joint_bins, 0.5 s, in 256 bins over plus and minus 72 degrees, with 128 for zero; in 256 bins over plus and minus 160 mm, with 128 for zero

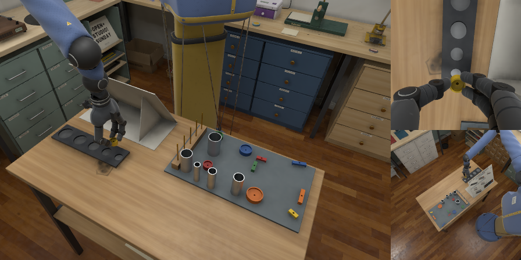R joints 112 71 -144 113 -57 -6 -10, 557 -556 114, -1 0 -100, -73 69 1, 17, tips 0 -20 176, 15 17 177, -15 22 178. Torso joints 923. Base. Camera 1317 -473 853, -68 22 -70, 28 96 3

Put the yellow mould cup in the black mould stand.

113 126 136 123 134 125 125 4 128 128 128 128 128 128 128 128 128 130 128 128 128
